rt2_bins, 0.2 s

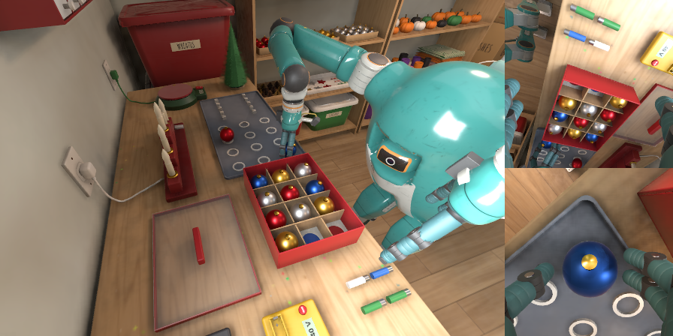R 368 -192 38, 1 0 -100, 56 83 1, 67, tips 0 -43 145, 12 41 147, -12 41 146. L 370 252 221, 9 -24 -97, 95 33 1, 126, tips 0 75 145, 12 -74 147, -12 -74 147. Base. Camera 655 364 534, -20 -70 -69, -95 30 -4

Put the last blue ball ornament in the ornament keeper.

0 128 128 128 128 128 128 162 128 138 128 128 118 127 128 118 128 128 128 128 128 128 128 0 128 128 128 128 128 128 128 128 128 128 128 128
